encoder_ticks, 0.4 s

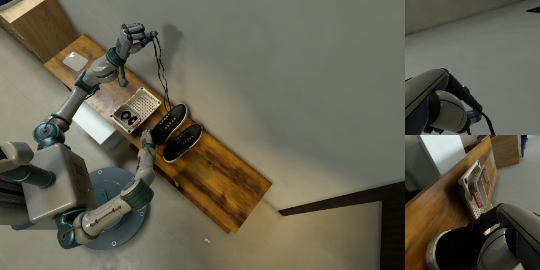R joints 117 0 37 106 -43 16 -74, 458 140 495, 54 18 -82, -32 95 0, 63, tips 11 16 122, 23 92 122, 4 97 123, -15 91 119, -28 88 104. L joints 82 46 147 107 -164 -54 67, 590 213 1188, 100 0 2, 2 0 -100, 0, tips 14 -46 123, 23 -52 120, 6 -35 73, -8 -29 64, -17 -31 56. Torso joints 465. Camera 466 -383 1849, 18 31 -94, 91 -42 4
3374,2050,2472,3251,1559,2226,1206,63,11,16,122,23,92,122,4,97,123,-15,91,119,-28,88,104,2984,2570,3719,3265,185,1438,2809,0,14,-46,123,23,-52,120,6,-35,73,-8,-29,64,-17,-31,56,465

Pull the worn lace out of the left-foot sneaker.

3375,2043,2468,3247,1565,2223,1208,81,12,3,122,22,100,120,4,105,123,-15,99,119,-28,95,101,2984,2570,3718,3264,185,1439,2809,0,18,-66,113,20,-38,114,7,-35,72,-8,-29,64,-17,-32,57,465
